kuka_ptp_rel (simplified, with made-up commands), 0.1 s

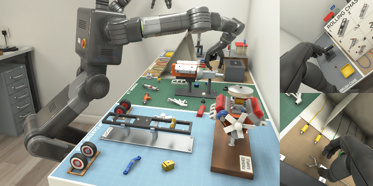R joints 110 30 -117 50 -44 93 57, 582 -262 823, 13 -7 -99, -73 67 -14, 30, tips 15 24 125, 23 70 125, 6 69 126, -10 40 66, -21 39 60. L joints 111 45 -54 76 98 -99 -14, 547 253 1116, 0 0 -100, -62 78 0, 96, tips 15 12 123, 21 -106 124, 4 -106 125, -13 -107 122, -28 -104 102. Torso joints 174. Base. Camera -327 -1185 1181, 41 83 -38, 89 -45 -2

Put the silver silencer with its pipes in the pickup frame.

R: PTP_REL {A1 -0.18, A2 -1.08, A3 0.24, A4 -1.24, A5 -0.35, A6 -0.77, A7 -0.06}
R: GRIP(30.5)
L: PTP_REL {A1 0.01, A2 0.01, A3 0.01, A4 0.05, A5 0.01, A6 -0.01, A7 0.04}
